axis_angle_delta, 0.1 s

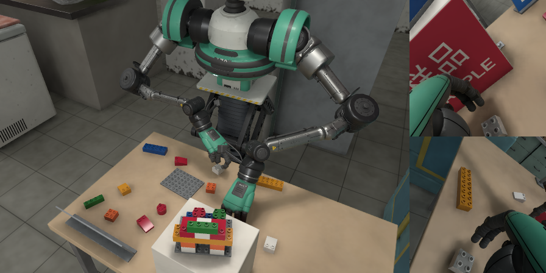R 293 75 54, 0 1 -100, 29 96 1, 44, tips 15 17 124, 24 76 126, 6 76 125, -10 40 66, -21 39 60. L 501 219 59, -1 1 -100, -100 8 1, 45, tips 15 -17 124, 24 -76 125, 6 -77 125, -10 -40 66, -22 -39 60. Base. Camera 1020 410 812, -68 -37 -63, -47 88 0

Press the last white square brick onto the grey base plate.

right position: -0.1 -0.1 -0.3; rotation: -0.04 0.33 0.94 0.1; gripper: 4.4; thumb: 0.0 0.0 0.0; index: 0.0 0.0 0.0; middle: 0.0 0.0 0.0; ring: 0.0 0.0 0.0; little: 0.0 0.0 0.0
left position: 0.0 0.0 0.0; gripper: 4.5; thumb: 0.0 0.0 0.0; index: 0.0 0.0 0.0; middle: 0.0 0.0 0.0; ring: 0.0 -0.1 -0.1; little: 0.0 0.0 0.0
base: 0.0 0.0 0.0
